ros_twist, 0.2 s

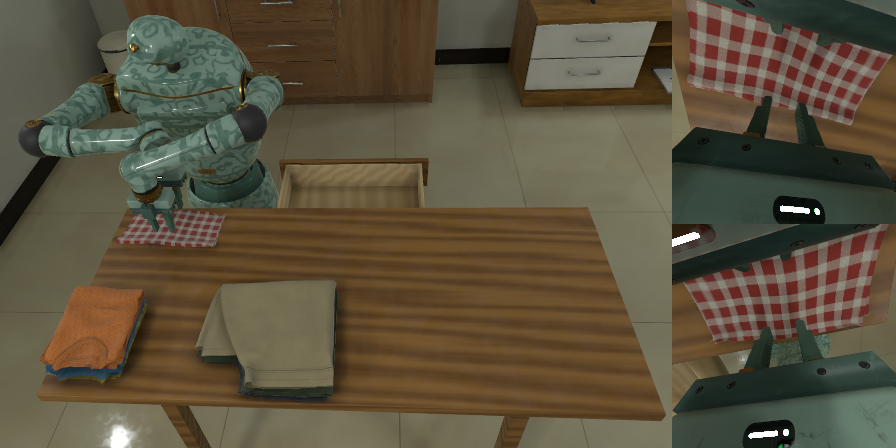R 452 -4 816, 11 0 -99, -1 -100 0, 34. L 540 -3 814, -4 0 -100, 2 100 0, 34. Base. Camera 1543 601 1827, -70 -9 -70, -7 100 -7

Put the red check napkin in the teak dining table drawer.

right_twist: {linear: {x: 0.016, y: 0.008, z: -0.052}, angular: {x: 0.02, y: -0.17, z: -0.12}}
right_gripper: {position: 0.034}
left_twist: {linear: {x: 0.017, y: -0.004, z: -0.052}, angular: {x: 0.00, y: 0.11, z: -0.10}}
left_gripper: {position: 0.034}
cmd_vel: {linear: {x: 0.000, y: 0.000}, angular: {z: 0.00}}
